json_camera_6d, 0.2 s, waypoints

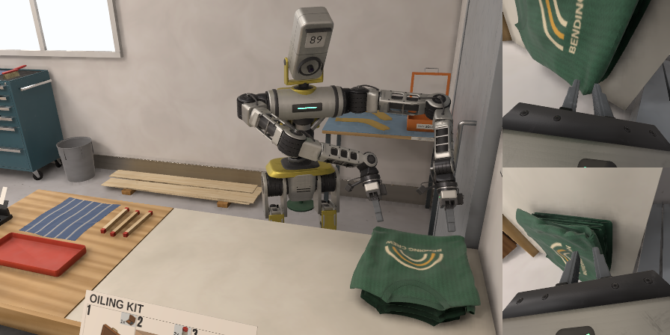R 452 178 1561, 16 96 -25, 32 19 93, 25. L 668 202 1481, 3 98 -21, 33 19 93, 25. Base. Camera 1729, -4 -91 -40
{"right": {"position": [0.452, 0.178, 1.561], "rotation": [-0.933, 0.229, 0.276, 0.320, 0.186, 0.929], "gripper": 0.025}, "left": {"position": [0.668, 0.202, 1.481], "rotation": [-0.944, 0.094, 0.315, 0.328, 0.189, 0.926], "gripper": 0.025}, "base": [0.000, 0.000, 0.000]}

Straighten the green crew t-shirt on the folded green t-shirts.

{"right": {"position": [0.449, 0.149, 1.555], "rotation": [-0.933, 0.228, 0.277, 0.321, 0.187, 0.928], "gripper": 0.030}, "left": {"position": [0.666, 0.172, 1.474], "rotation": [-0.944, 0.093, 0.316, 0.329, 0.189, 0.925], "gripper": 0.030}, "base": [0.000, 0.000, 0.000]}
